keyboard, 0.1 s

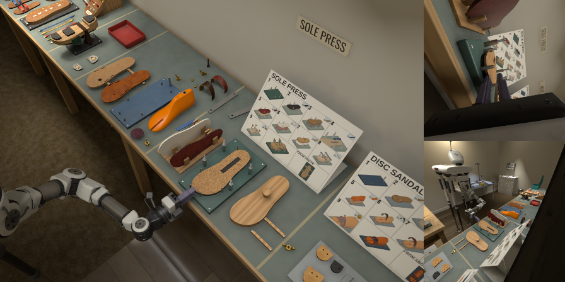R -87 1158 619, 74 6 67, 5 -100 4, 14. Base. Camera 2043, -1 80 59, 100 1 0

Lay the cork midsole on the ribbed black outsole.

> a6 r11 s1 i1 e1 j2 z3
